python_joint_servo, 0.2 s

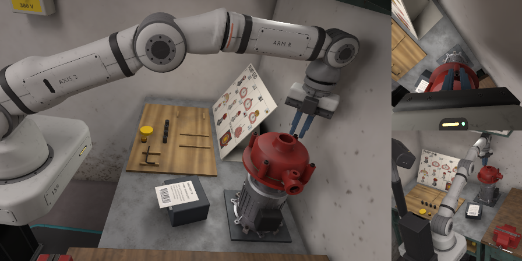R joints -9 59 34 0 87 -54, 785 113 292, -1 0 -100, 89 -46 -1, 14. Torso joints 476. Base. Camera 507 -429 637, 1 82 -58, 99 7 11
arm.servo_j([-0.154, 1.037, 0.585, 0.002, 1.525, -0.942])
arm.gripper.move(0.014)
torso.move(0.476)
base.move(0.000, 0.000, 0.000)

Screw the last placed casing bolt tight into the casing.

arm.servo_j([-0.156, 1.019, 0.621, 0.000, 1.503, -1.410])
